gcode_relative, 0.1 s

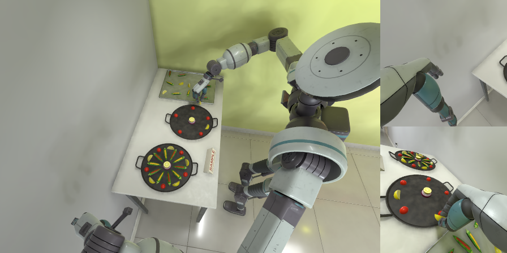R 587 -277 939, -7 9 -99, 65 76 2, 0, tips 21 43 154, 24 70 156, 9 54 85. L 638 659 1150, 0 0 -100, -100 0 0, 119, tips 21 13 152, 30 -130 154, 6 -130 154. Base. Camera 333 611 1925, 19 -54 -82, -93 -37 3

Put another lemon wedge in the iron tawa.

T1 G91 G1 X-10.6 Y8.1 Z-3.0 A-0.1 B0.1 C2.9 S0.0
